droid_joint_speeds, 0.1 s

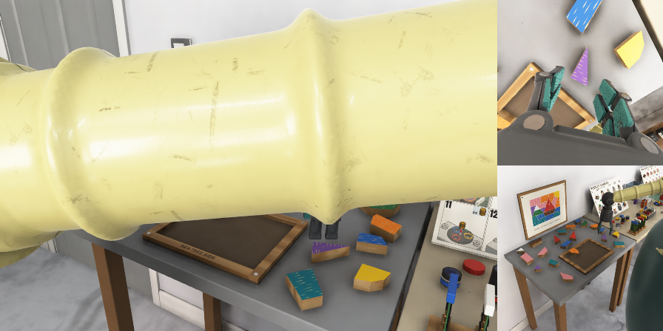R joints 123 71 48 119 -86 -75 -75, 610 -413 85, 0 0 -100, -88 -48 0, 63. Torso joints 653. Base. Camera 0 -597 455, 81 45 -38, 48 -87 -1

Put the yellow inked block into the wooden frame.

[0.21, 0.45, -0.14, -0.10, -0.14, -0.21, 0.37, 0.43, -0.001, 0.000, 0.000, 0.00]
